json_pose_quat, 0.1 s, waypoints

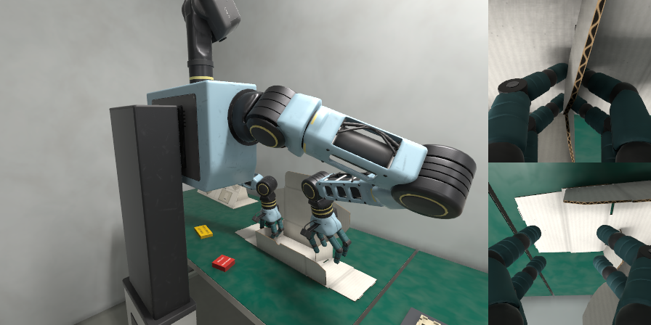R 338 -212 933, 27 -5 -96, 11 99 -2, 54, tips 19 -36 131, 19 34 131, -19 34 131, -19 -35 132. L 399 80 849, 15 0 -99, -1 100 -1, 0, tips 18 5 129, 19 -7 131, -19 -7 131, -19 5 129. Base. Camera -298 -567 1337, 64 75 -19, 76 -65 -2
{"right": {"position": [0.338, -0.212, 0.933], "rotation": [0.139, 0.051, 0.989, -0.020], "gripper": 0.054, "thumb": [0.019, -0.036, 0.131], "index": [0.019, 0.034, 0.131], "middle": [-0.019, 0.034, 0.131], "ring": [-0.019, -0.035, 0.132]}, "left": {"position": [0.399, 0.080, 0.849], "rotation": [0.073, -0.005, 0.997, -0.003], "gripper": 0.000, "thumb": [0.018, 0.005, 0.129], "index": [0.019, -0.007, 0.131], "middle": [-0.019, -0.007, 0.131], "ring": [-0.019, 0.005, 0.129]}, "base": [0.000, 0.000, 0.000]}

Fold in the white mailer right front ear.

{"right": {"position": [0.318, -0.261, 0.898], "rotation": [0.096, 0.025, 0.995, -0.009], "gripper": 0.077, "thumb": [0.019, -0.052, 0.131], "index": [0.019, 0.052, 0.131], "middle": [-0.019, 0.052, 0.131], "ring": [-0.019, -0.052, 0.131]}, "left": {"position": [0.399, 0.083, 0.836], "rotation": [0.063, -0.005, 0.998, 0.001], "thumb": [0.019, -0.016, 0.116], "index": [0.019, 0.026, 0.106], "middle": [-0.019, 0.029, 0.104], "ring": [-0.019, -0.028, 0.105]}}
